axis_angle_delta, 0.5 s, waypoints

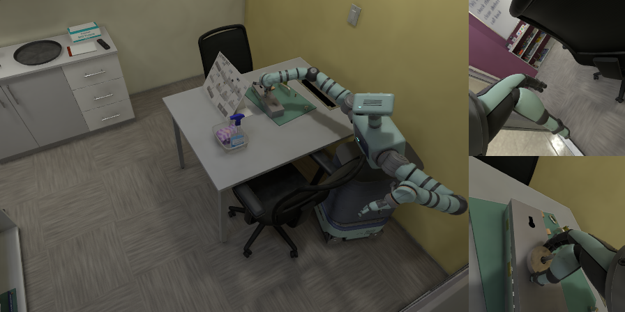R 558 -599 83, 0 0 -100, -54 -84 0, 52, tips 12 6 104, 20 70 105, 5 70 106. L 326 455 175, 0 0 -100, -100 0 0, 81, tips 13 10 103, 18 -89 104, 3 -89 105. Base. Camera 1088 1104 1440, -12 -65 -75, -99 16 2

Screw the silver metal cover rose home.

right position: 0.1 0.0 0.3; rotation: 0.01 0.00 1.00 25.8; gripper: 6.5; thumb: 0.0 -0.5 0.0; index: 0.0 0.9 0.0; middle: 0.0 0.9 0.0
left position: 0.0 0.0 0.0
base: 0.0 0.0 0.0
